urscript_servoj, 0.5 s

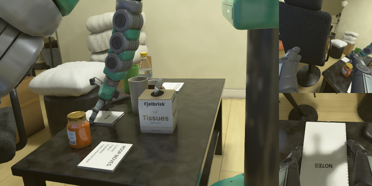R joints -56 28 28 21 22 -7 69, 641 -17 19, 48 -6 -87, -5 -100 3, 119, tips 0 -69 147, 12 65 149, -12 69 148. L joints 56 32 -1 9 76 33 -36, 686 522 294, 61 -79 -7, -78 -61 15, 126, tips 0 75 145, 12 -74 147, -12 -74 147. Camera 206 982 418, 24 -93 -29, -97 -22 -9
servoj([-0.9814, 0.4841, 0.4893, 0.3728, 0.3904, -0.1298, 1.1958]) # right
rq_move(14) # right
set_thumb([0.000, -0.069, 0.147]) # right
set_index([0.012, 0.065, 0.149]) # right
set_middle([-0.012, 0.069, 0.148]) # right
servoj([0.9702, 0.5604, -0.0170, 0.1607, 1.3204, 0.5749, -0.6324]) # left
rq_move(0) # left
set_thumb([0.000, 0.075, 0.145]) # left
set_index([0.012, -0.074, 0.147]) # left
set_middle([-0.012, -0.074, 0.147]) # left

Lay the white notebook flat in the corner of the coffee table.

servoj([-0.9792, 0.4827, 0.4891, 0.3738, 0.3939, -0.1308, 1.1905]) # right
rq_move(51) # right
set_thumb([0.000, -0.057, 0.149]) # right
set_index([0.012, 0.061, 0.149]) # right
set_middle([-0.012, 0.058, 0.149]) # right
